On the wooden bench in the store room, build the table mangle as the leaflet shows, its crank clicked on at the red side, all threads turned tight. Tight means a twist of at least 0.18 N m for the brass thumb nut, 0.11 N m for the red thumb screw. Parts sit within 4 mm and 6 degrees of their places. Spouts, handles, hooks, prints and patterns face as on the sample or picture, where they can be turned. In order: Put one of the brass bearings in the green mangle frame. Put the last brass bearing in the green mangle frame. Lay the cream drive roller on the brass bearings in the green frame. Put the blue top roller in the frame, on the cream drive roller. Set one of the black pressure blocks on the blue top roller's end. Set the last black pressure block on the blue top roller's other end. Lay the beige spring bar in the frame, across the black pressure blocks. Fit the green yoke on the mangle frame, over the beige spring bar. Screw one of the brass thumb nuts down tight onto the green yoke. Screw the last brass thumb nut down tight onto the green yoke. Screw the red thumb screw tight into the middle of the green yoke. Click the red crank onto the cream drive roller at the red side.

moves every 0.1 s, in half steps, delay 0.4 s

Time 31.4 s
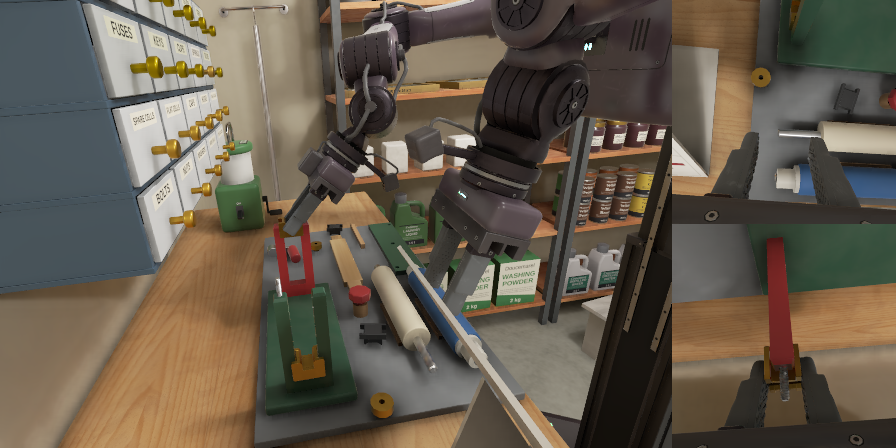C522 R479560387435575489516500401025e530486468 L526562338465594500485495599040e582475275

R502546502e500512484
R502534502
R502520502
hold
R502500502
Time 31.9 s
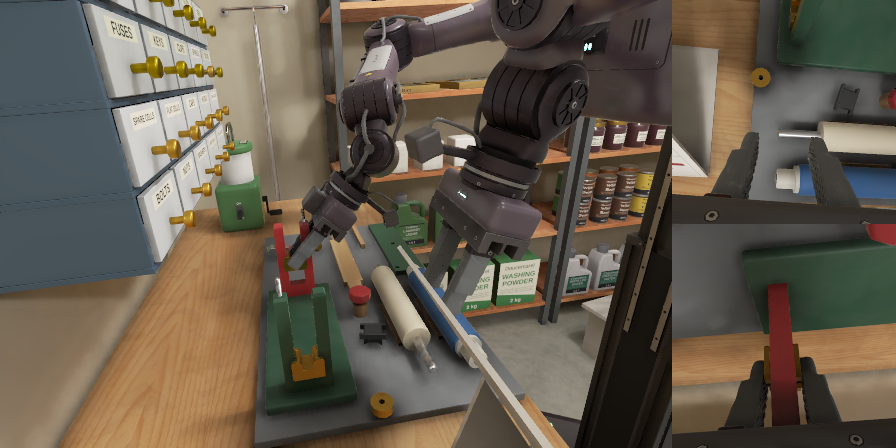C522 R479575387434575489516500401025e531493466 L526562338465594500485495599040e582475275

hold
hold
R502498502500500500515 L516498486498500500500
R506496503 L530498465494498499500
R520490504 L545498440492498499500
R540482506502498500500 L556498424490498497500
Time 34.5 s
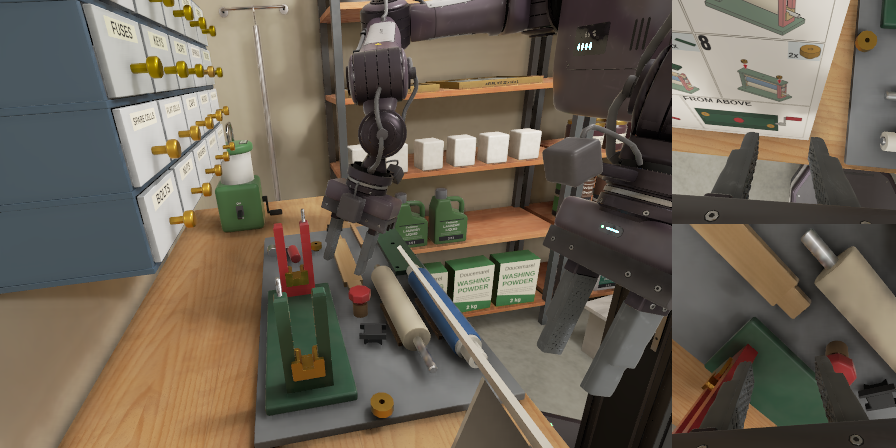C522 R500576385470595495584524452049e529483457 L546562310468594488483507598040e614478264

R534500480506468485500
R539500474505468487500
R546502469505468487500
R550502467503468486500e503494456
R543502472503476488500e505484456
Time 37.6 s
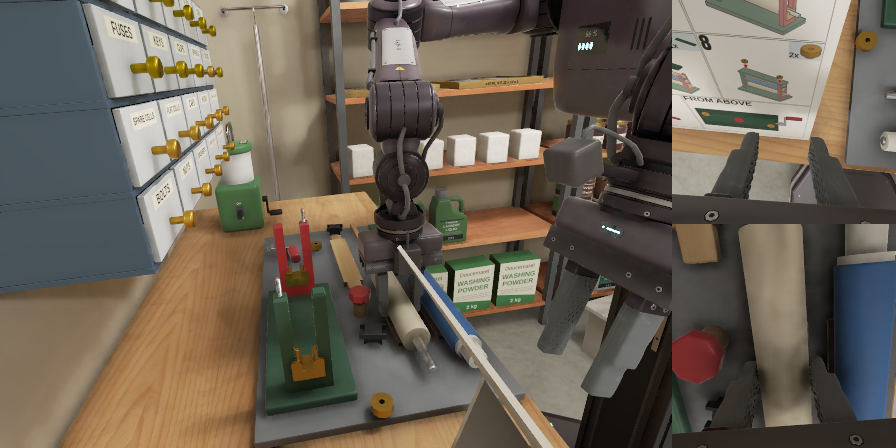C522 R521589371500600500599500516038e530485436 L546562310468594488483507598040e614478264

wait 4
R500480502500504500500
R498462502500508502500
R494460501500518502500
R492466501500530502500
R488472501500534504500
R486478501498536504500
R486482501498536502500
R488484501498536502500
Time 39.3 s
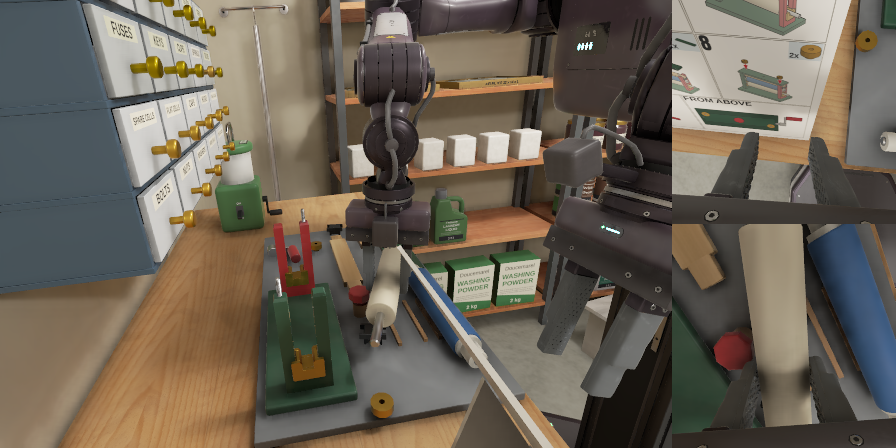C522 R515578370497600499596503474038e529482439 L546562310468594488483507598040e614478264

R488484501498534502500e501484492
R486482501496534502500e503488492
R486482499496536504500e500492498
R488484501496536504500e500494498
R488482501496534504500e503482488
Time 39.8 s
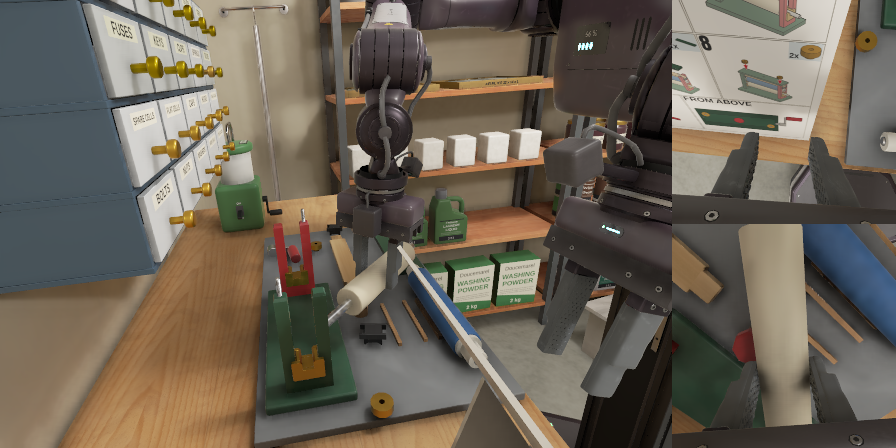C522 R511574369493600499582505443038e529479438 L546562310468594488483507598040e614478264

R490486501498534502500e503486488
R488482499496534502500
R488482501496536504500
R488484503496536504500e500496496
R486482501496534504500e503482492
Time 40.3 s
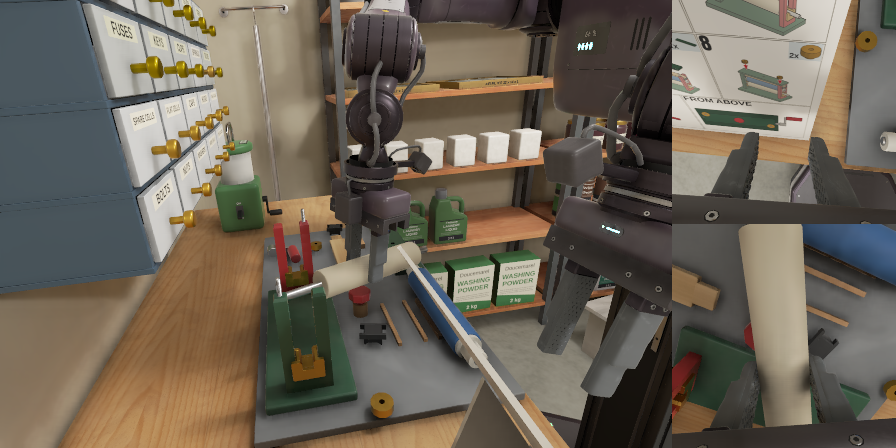C522 R507571369490599498557504418038e529475438 L546562310468594488483507598040e614478264

R486482501494534501500e503486494
R488484499494534501500
R488482499496536504500
R490482501494536503500e501492490
R488484501494534501500e503486492 Le496502500
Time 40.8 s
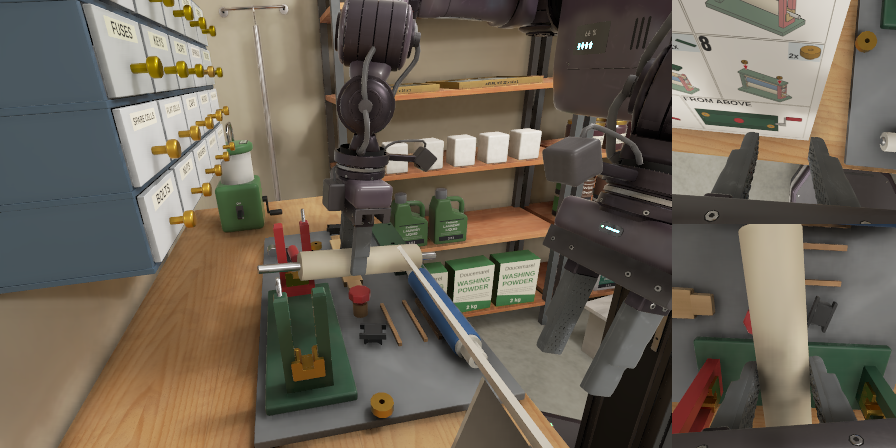C522 R503567368487599498526502403038e530473437 L546562310468594488483507598040e614477264

R486484501494534501500e503492492
R488482501494534503500e501502492
R488480501494534503500e503488492
R488484501492536501500e503488490
R488482501492534501500e503492494
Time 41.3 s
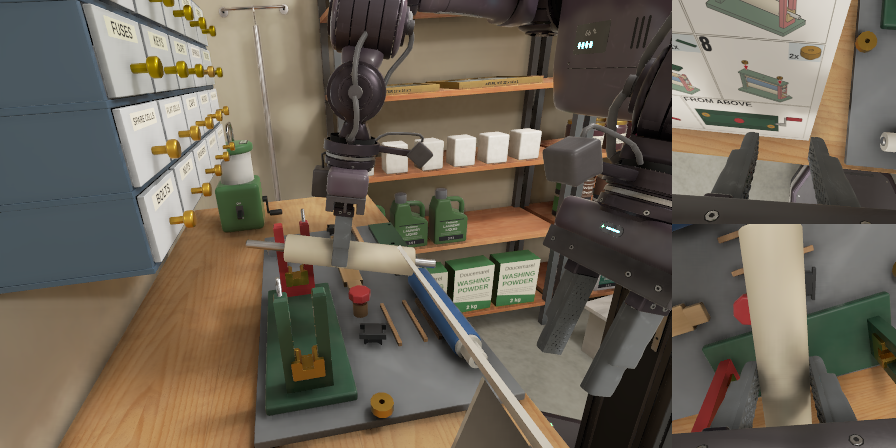C522 R499563367484599498492496400038e530470436 L546562310468594488484507598040e614477264

R488482501494534503500e501504492
R488482501494534503500e501504494
R490484499492534501500e503494492
R488482499492534501500e505486490
R488482501492534503500e503492492
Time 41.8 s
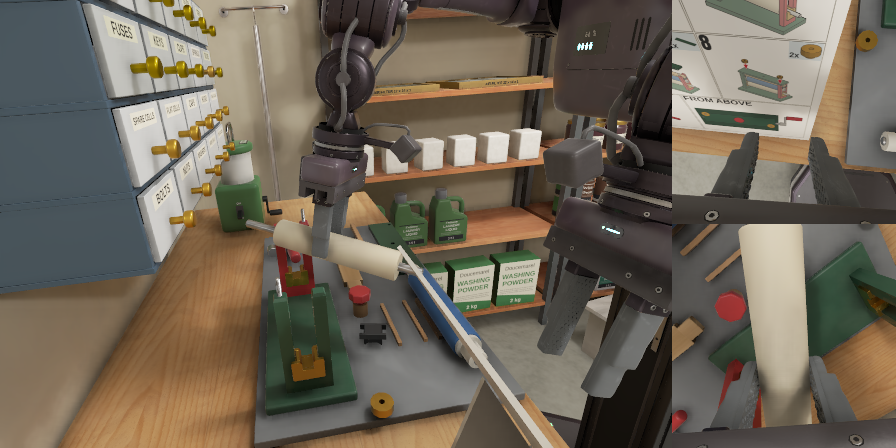C522 R495559367482598497459489409038e530468436 L546562310468594488483507598040e614478264

R488482501492534503500e501502494
R488484501490536501500e501502494
R488484501490536501500e503492490
R488482501492534503500e505486488
R488480501492534503500
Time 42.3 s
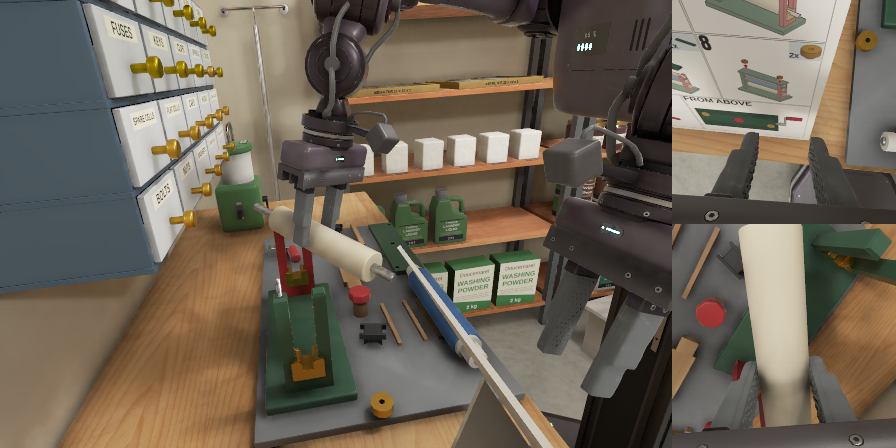C522 R490555366478597497432482429038e531467435 L546562310468594488483507598040e614478264

R488482501490534501500
R490484501490532501500
R490486501490530503500e501498490
R492494501492524501500e503494488
R496502502496516502500e503500488
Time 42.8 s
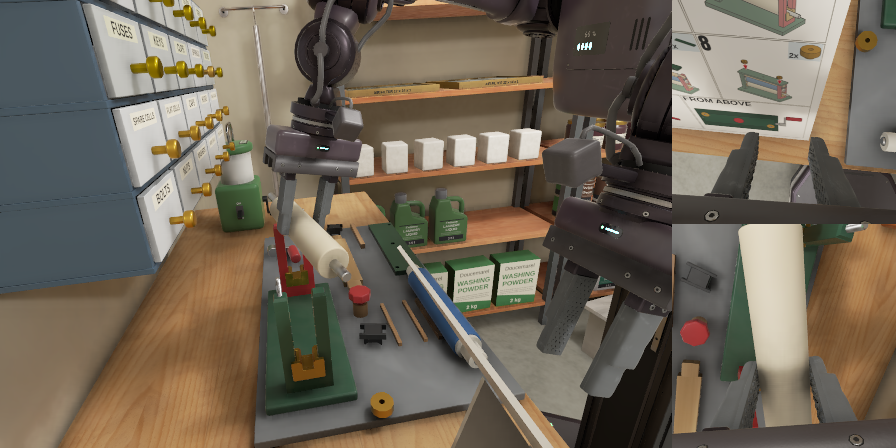C522 R486551365475597496412476458038e531465434 L546562310468594488483507598040e614478264

R500504502498508502500
hold
hold
R504496504
R504498504
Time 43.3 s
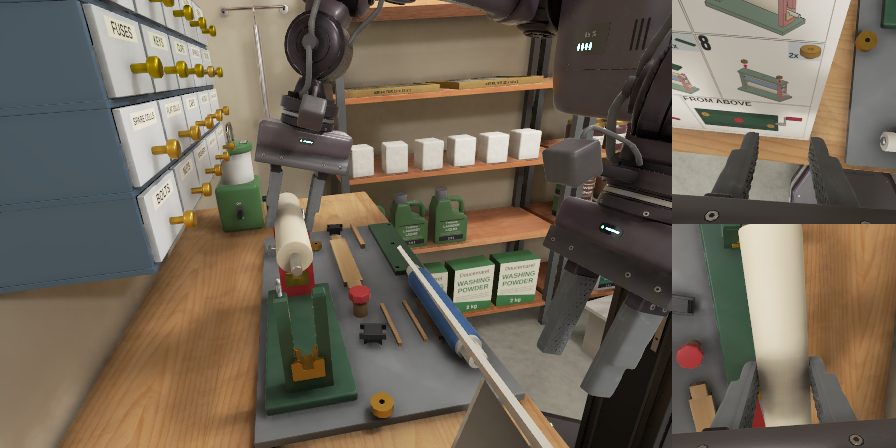C522 R483549365473596496405473484038e532464433 L546562310468594488483507598040e614478264

R504506504
R506518505
R506526505
R504530502
R504530502
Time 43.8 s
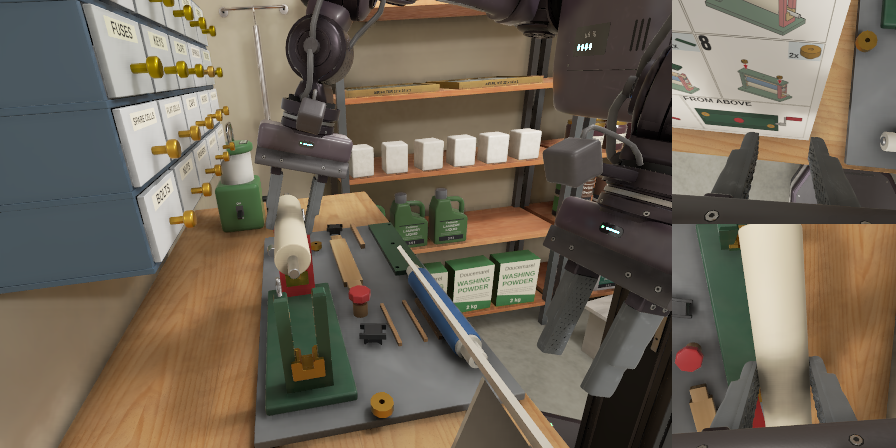C522 R483551365473596496405472485038e531465434 L546562310468594488483507598040e614478264

R504530502
R502530502
R504530504
R502530504
R502530504e501516486
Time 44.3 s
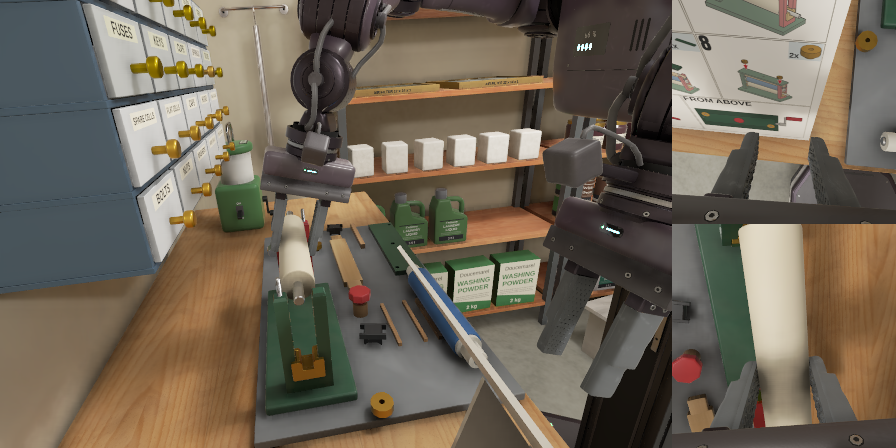C522 R483559365473596496405472485038e531469433 L546562310468594488483507598040e614478264

R504530502
R504530500
R504530502
R502528502
R504522504
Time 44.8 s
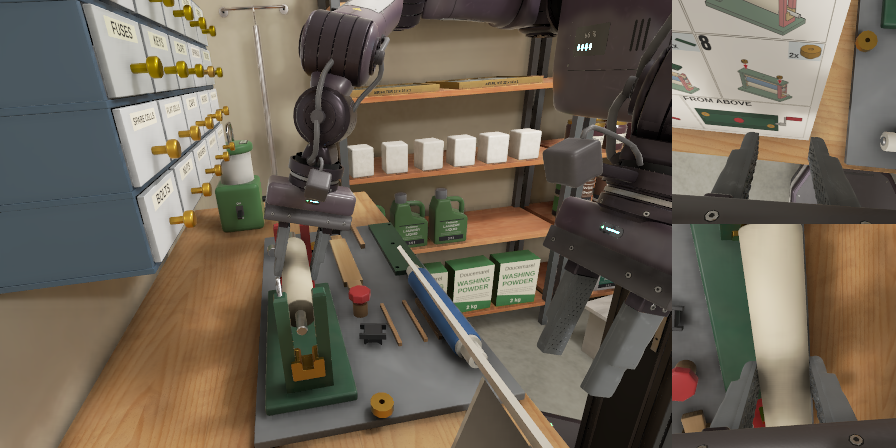C522 R483568365473596496405472485038e531474432 L546562310468594488483507598040e614478264

R504514502
R502510502
R502508502
R502506504
R504508502
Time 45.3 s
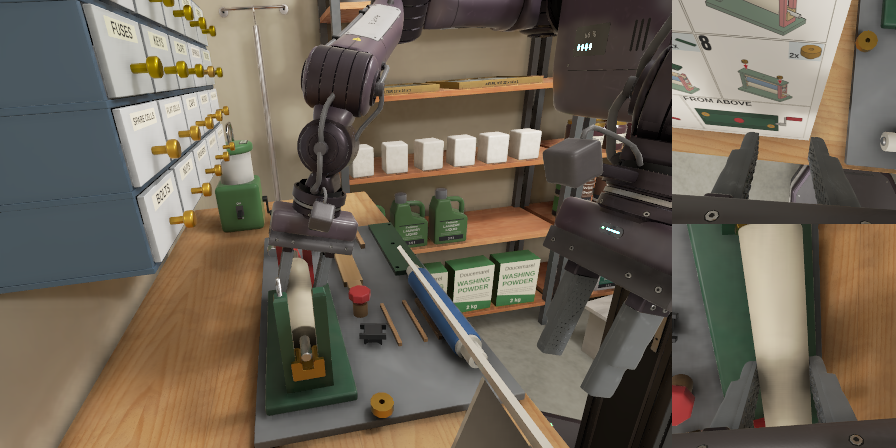C522 R483577365473596496405472485038e531479430 L546562310468594488483507598040e614478264

R504504502
hold
hold
R504500502500500500515
hold
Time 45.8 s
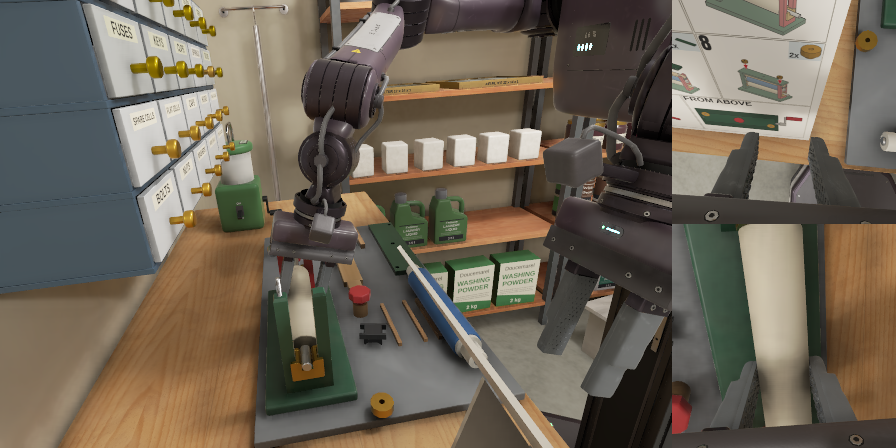C522 R483580365473596496405472485038e531482429 L546562310468594488483507598040e614478264

hold
R502498504
hold
hold
R506488503
R512468503
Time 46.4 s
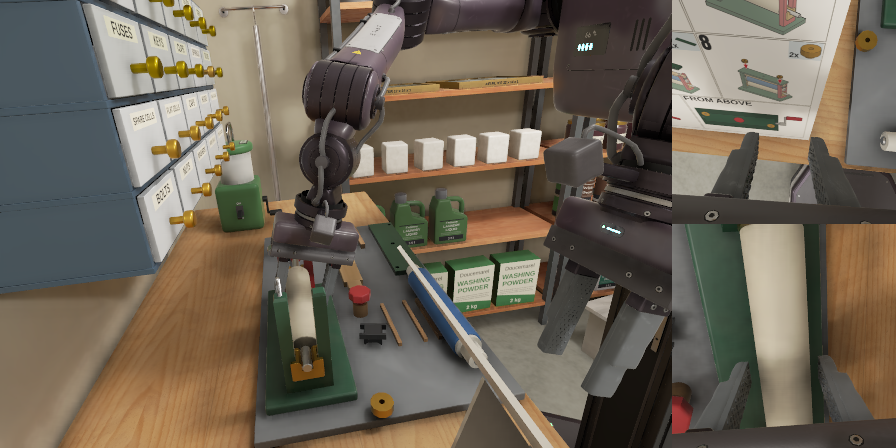C522 R484580365473596496405472485053e531482429 L546562310468594488483507598040e614478264

R529458507498500498500
R555462512495498491500e492474535
R581480517491498487495e491484547
R599500519488498483500e492498559
R609512520486498480500
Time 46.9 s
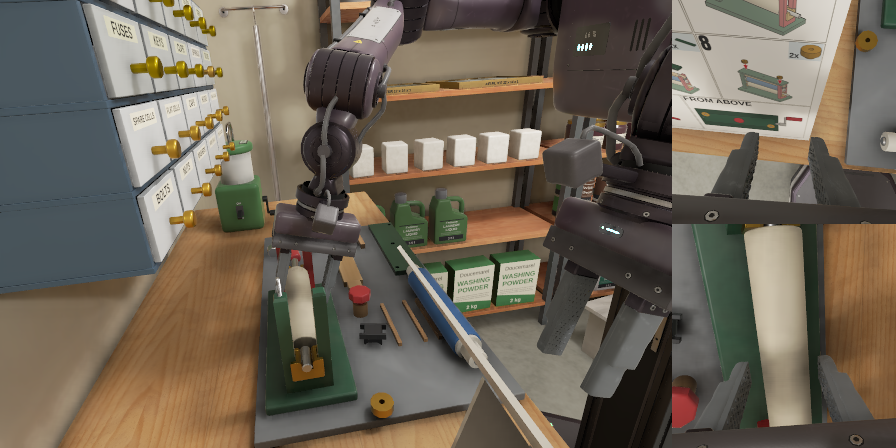C522 R485576365473596496405472485053e531480431 L546562310468594488483507598040e614478264

R613514520486498478500
R613514518486498478500
R611516518486498478500e501524548
R595512516488498481500
R569508513491498487500
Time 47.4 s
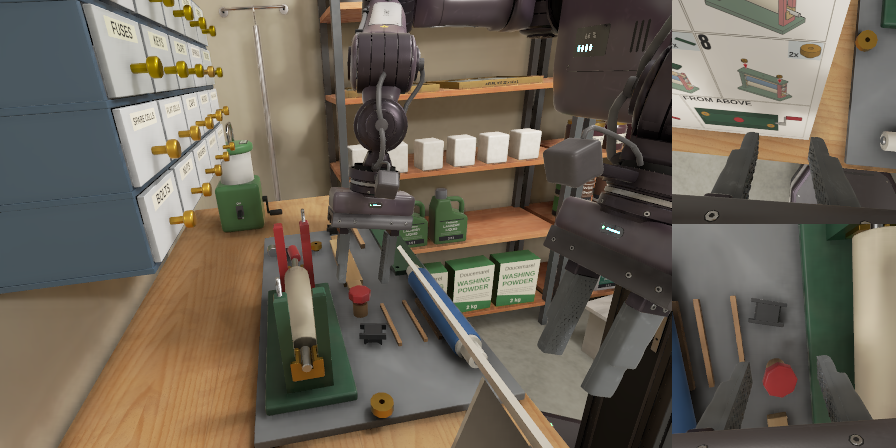C522 R510574369487598485402485485048e528477446 L546562310468594488483507598040e614478264

R541504508495498491500
R518502504
hold
hold
hold
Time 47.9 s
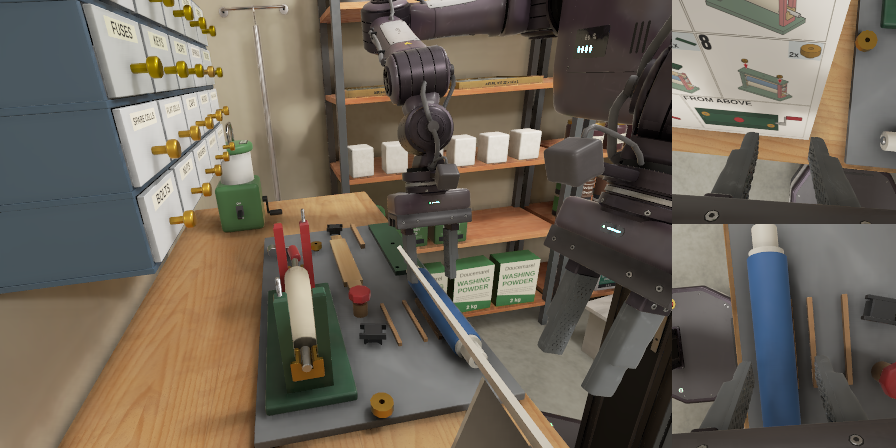C522 R535577373504597475401500484048e529484460 L546562310468594488483507598040e614479264

hold
R504500504
hold
hold
hold
R500514498
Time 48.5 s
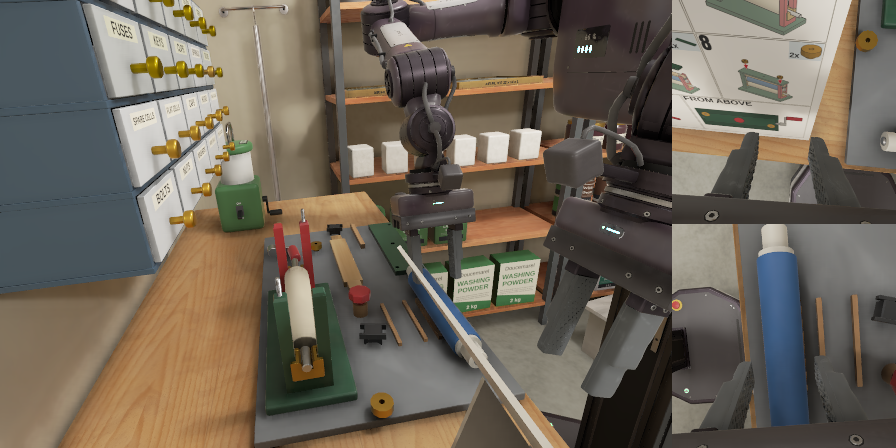C522 R535578373504597475401500484048e529484460 L546562310468594488483507598040e614479264

R503528494
R503536492500502500500
R503536492
R503532494
R502524496
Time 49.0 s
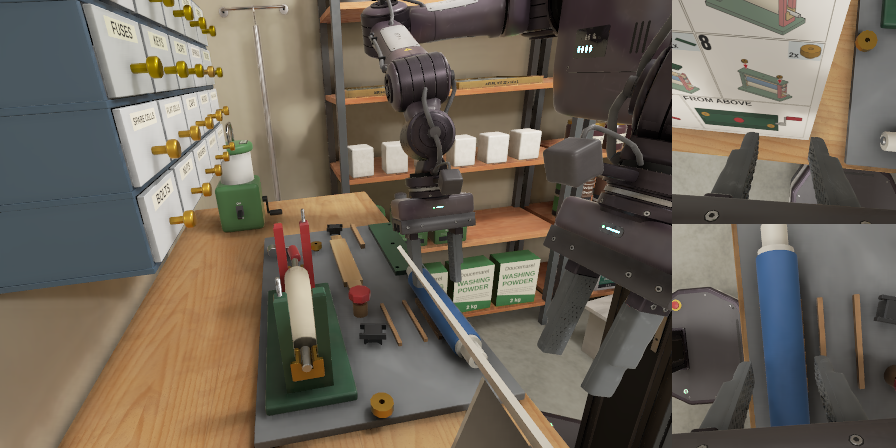C522 R535580373504597475401500484048e529485460 L546562310468594488483507598040e614479264

R502512498
hold
hold
R502498502500500502460
R502498502500500500460
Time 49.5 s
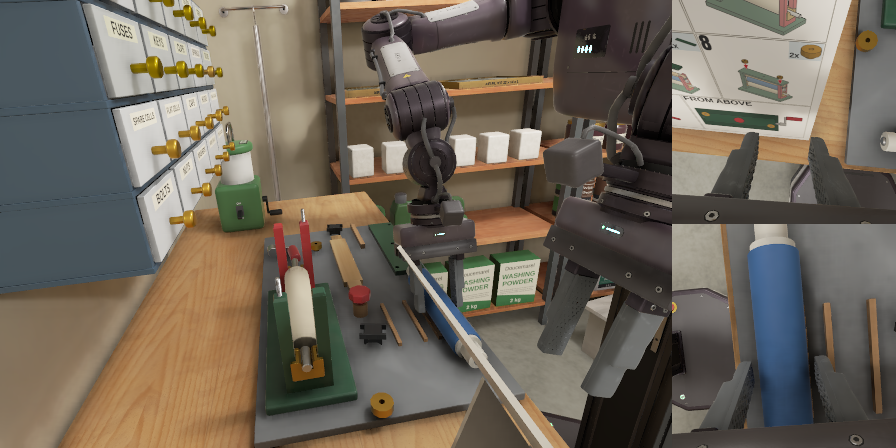C522 R536589370504597475401500485048e529491456 L546562310468594488483507598040e614479264

R502498502498500500460
hold
R502498502500500500500
hold
hold
R502500502500500500461
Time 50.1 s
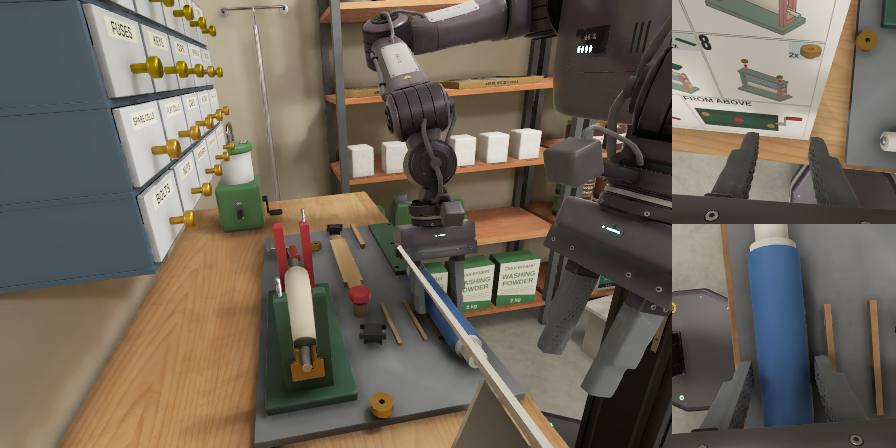C522 R536589370504597474401500485048e529491456 L546562310468594488483507598040e614479264

R502496502e500494498
R502482502e498482498
R496464502500500502500
R478446500500498504500
R458432494497498508500
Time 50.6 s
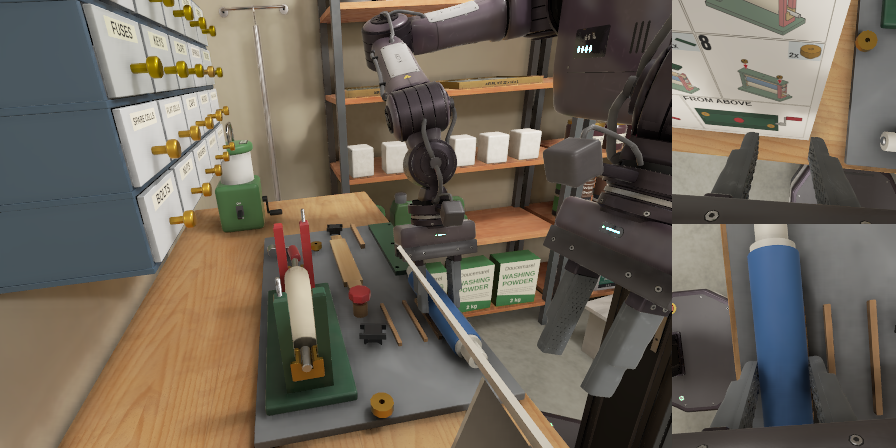C522 R536589370504597474401500485038e529491456 L546562310468594488483507598040e614479264

R443430492497500510500
R433430489497500512500
R429430490499500512500
R431430491499500512500e501456492
R433430489497500512500e501460488
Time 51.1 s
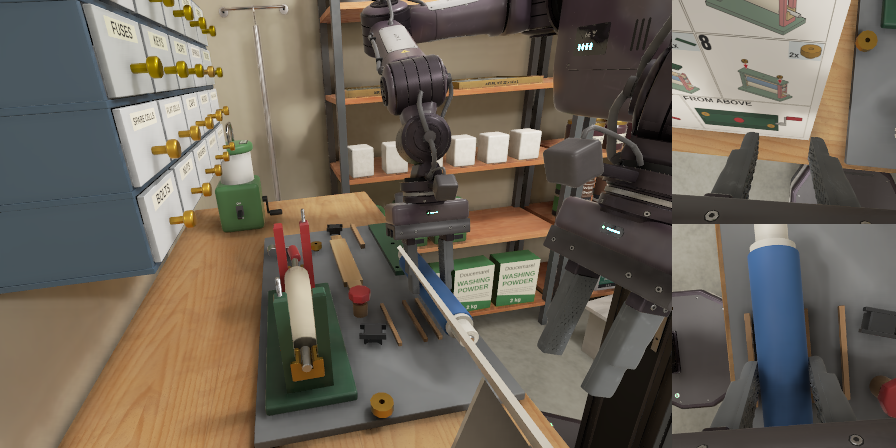C522 R530578369501597474401497484038e529484457 L546562310468594488483507598040e614478264

R431432489497500512500e503462490
R429436490499500512500
R425440490499500514500
R419454487497500514500
R419474487497500512500
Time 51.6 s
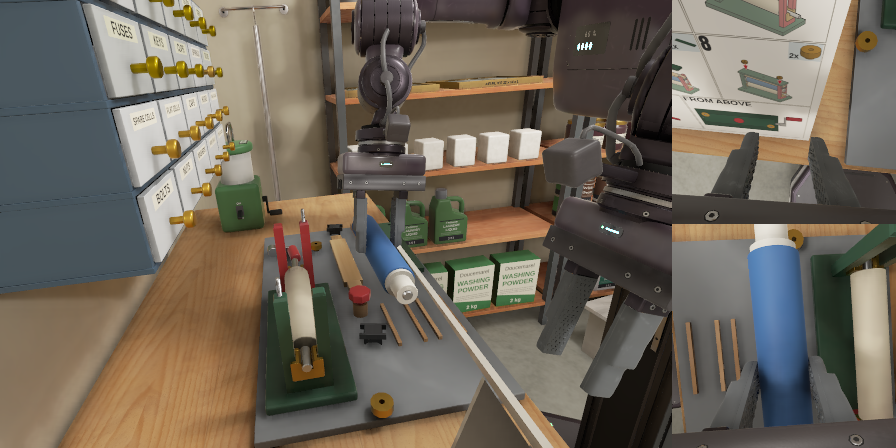C522 R509557366490595472402485484038e529470456 L546562310468594488483507598040e614478264

R440494494499500508500
R468508499499500506500
R488508501
hold
hold
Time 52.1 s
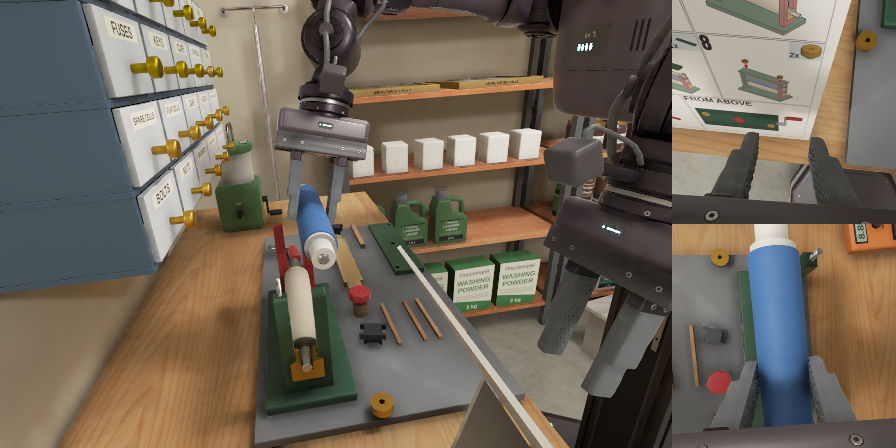C522 R489546362480593470405475484038e529466451 L546562310468594488483507598040e614478264

hold
R503508506498502500500
R505520509
R505528507500502500500
R504530504
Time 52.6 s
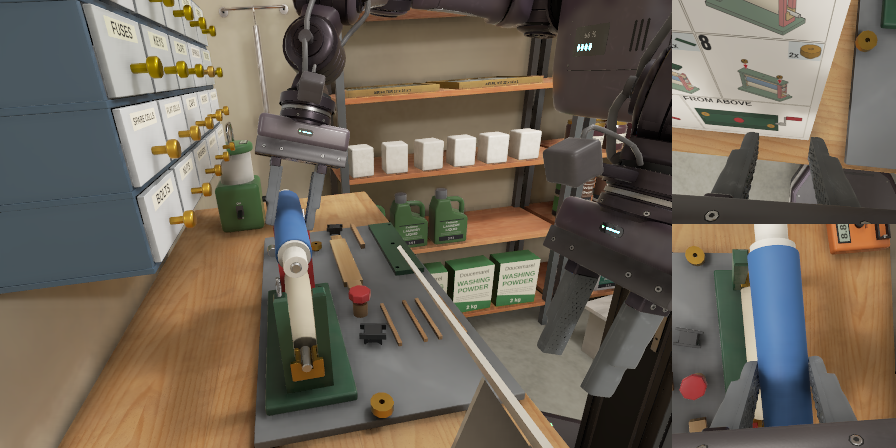C522 R484548361478593470405472484038e529468449 L546562310468594488483507598040e614478264

R502522502
R502514502e499504490
R504510502
R504510502
R504522504
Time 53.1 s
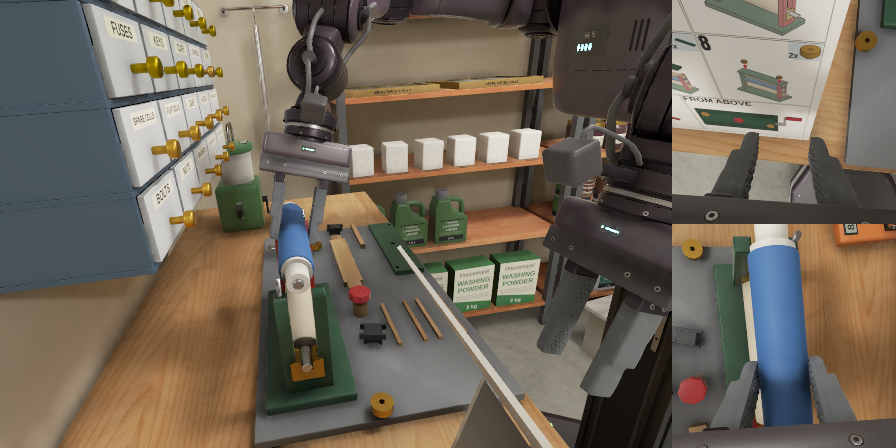C522 R484554362478593470405473486038e529471449 L546562310468594488483507598040e614478264

R502534504
R502542504
R502542502
R504532502
R504520502
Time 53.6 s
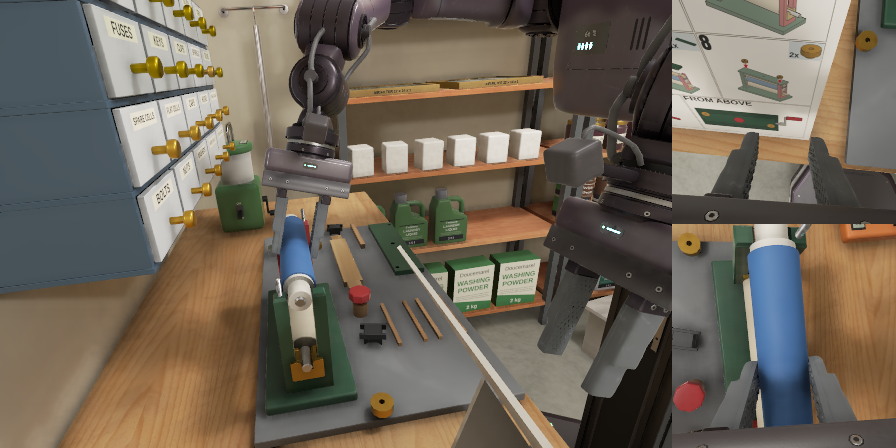C522 R484560362478593470405473485038e528474448 L546562310468594488483507598040e614478264

R504508502
hold
hold
hold
hold
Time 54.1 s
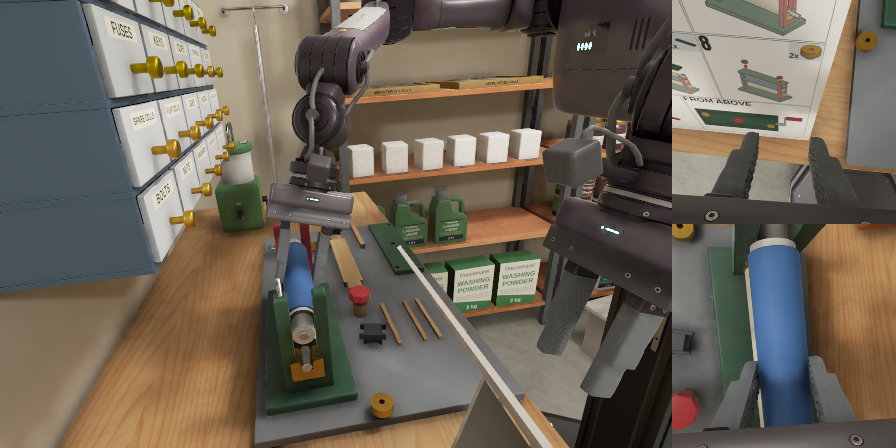C522 R484570362478593470405473486038e528479447 L546562310468594488483507598040e614478264

hold
hold
hold
R502496502500500500515
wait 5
R505492507 L497500510
R509476511 L488504523500502500500
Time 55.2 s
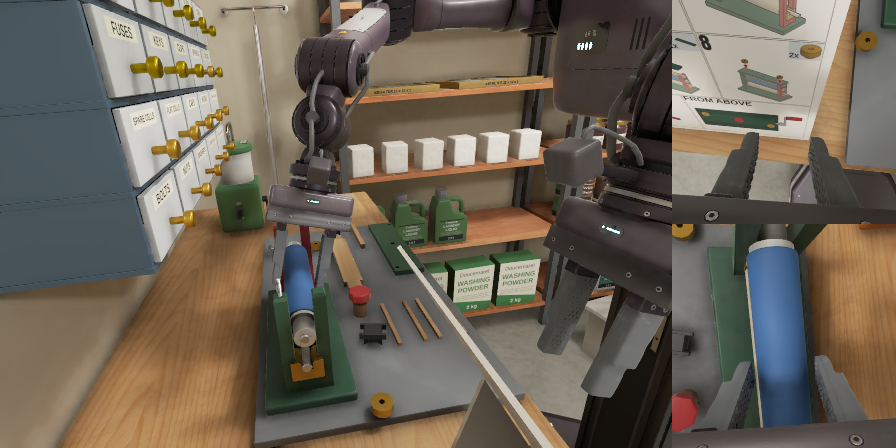C522 R484570362478593470405473485053e528479447 L546562310468594488483507598040e614478264

R516462520500498502500 L476508540502506500500
R529456529504492504500e503466532 L463514560502510500500
R542464539507484507500e504462535 L454520574502512500500
R554484544513478509500 L452522577502512500500
R553496548515474512500 L452522577504512500500
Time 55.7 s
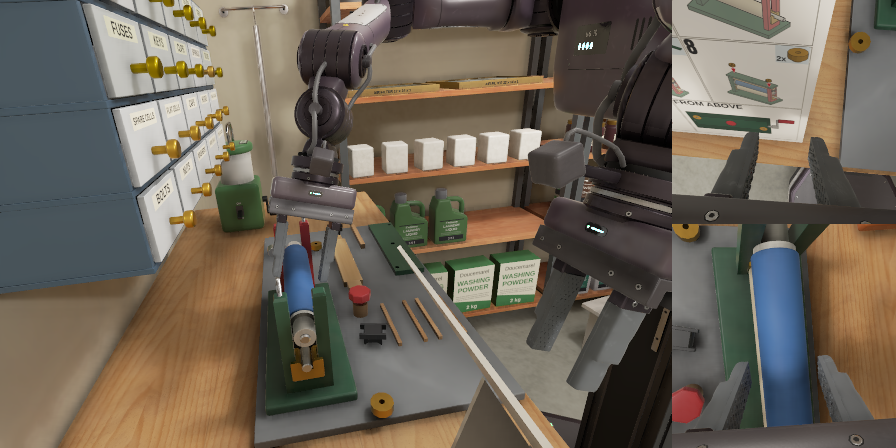C522 R485566363478593470405472485053e528478449 L544563313468594489485506599040e610477264

R547500553515472512500 L452524575504512500500
R536500558515472510500 L452524575504512502500e420508548
R526500561515474510500 L452524575504512502500
R519500566515474510500 L452524575504512502500
R512500572515472510500e514480538 L454524574504512502500
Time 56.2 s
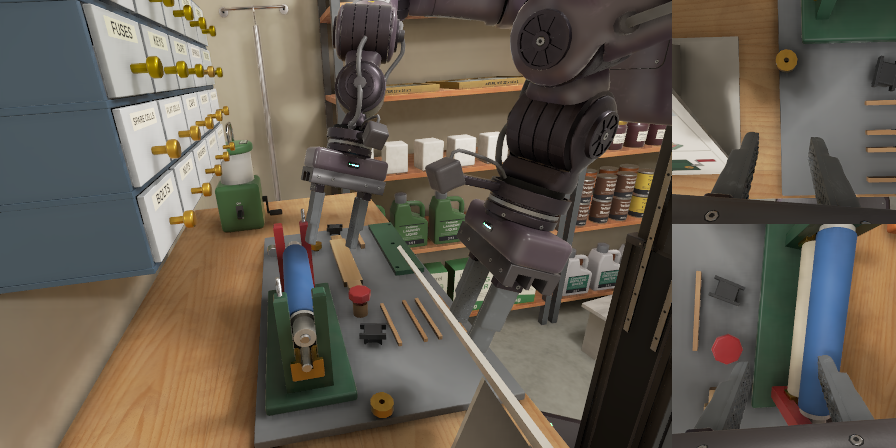C522 R499561376474594476414466462053e530468461 L529570335467594496497503600040e581478275

R508502571515472510500 L461520562502510500500
R504502571515474510500 L473512543502508500500
R504500561515478508500 L485506525
R503500543512484505500 L497502510500502502500
R501500524506490503500
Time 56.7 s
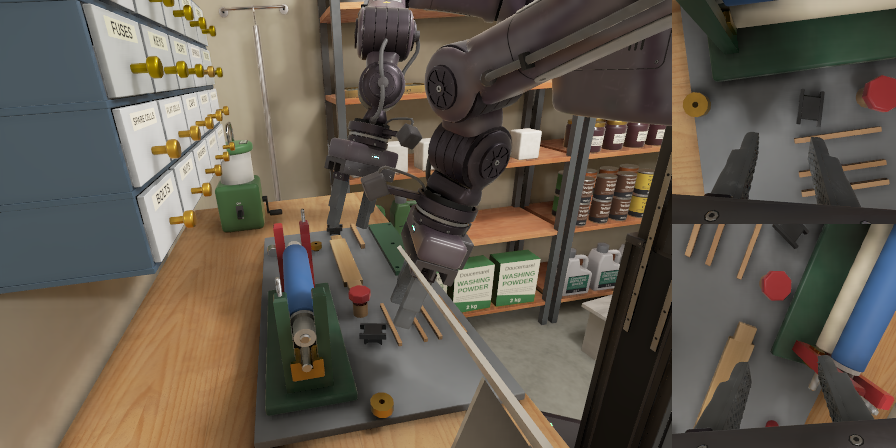C522 R503561393471594482429466438053e533464470 L516577354466594502507501600040e567481287

hold
hold
hold
R502498500
L502498500
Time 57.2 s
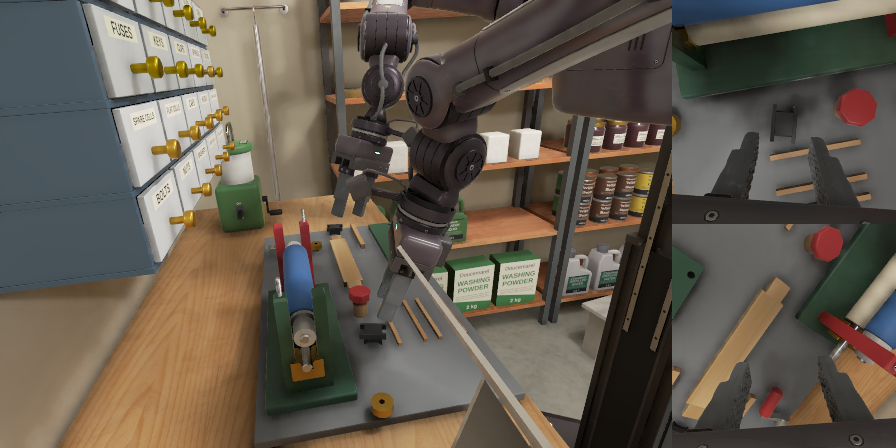C522 R503562405469594486442469425053e537462480 L513578358466594503510500599040e562483293

hold
R502498498
hold
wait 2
L498512500
L492528501
